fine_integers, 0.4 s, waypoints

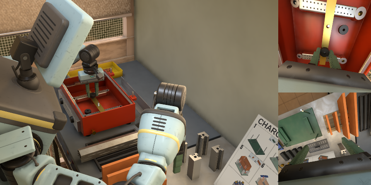R 476 -318 242, 0 0 -100, 0 100 0, 110. L 420 361 78, 0 -1 -100, -100 1 0, 29. Base. Camera 107 -1007 943, 32 79 -53, 93 -37 0
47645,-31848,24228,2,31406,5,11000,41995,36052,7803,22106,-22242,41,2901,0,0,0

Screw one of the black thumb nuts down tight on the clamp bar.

47664,-31846,24201,2,31410,2,11000,42004,36059,7712,10349,-29638,133,114,-7,-3,3
